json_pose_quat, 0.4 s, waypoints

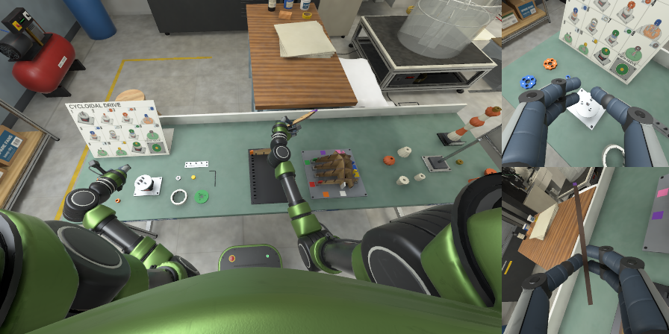R 663 -228 237, 69 -55 -48, -72 -39 -58, 0, tips 0 -9 144, 12 7 146, -12 8 146. L 458 506 255, 63 44 -64, 57 -82 0, 13, tips 0 15 145, 12 -14 146, -12 -14 146. Base. Camera 97 -3 921, 46 -3 -89, -6 -100 0
{"right": {"position": [0.663, -0.228, 0.237], "rotation": [0.011, -0.658, 0.552, -0.512], "gripper": 0.000, "thumb": [0.000, -0.009, 0.144], "index": [0.012, 0.007, 0.146], "middle": [-0.012, 0.008, 0.146]}, "left": {"position": [0.458, 0.506, 0.255], "rotation": [0.126, -0.865, -0.271, -0.403], "gripper": 0.013, "thumb": [0.000, 0.015, 0.145], "index": [0.012, -0.014, 0.146], "middle": [-0.012, -0.014, 0.146]}, "base": [0.000, 0.000, 0.000]}

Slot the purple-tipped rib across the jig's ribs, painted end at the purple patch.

{"right": {"position": [0.686, -0.320, 0.289], "rotation": [0.011, -0.715, 0.323, -0.620], "thumb": [0.000, 0.012, 0.133], "index": [0.012, -0.010, 0.137], "middle": [-0.012, -0.009, 0.137]}, "left": {"position": [0.458, 0.506, 0.256], "thumb": [0.000, 0.016, 0.145]}}
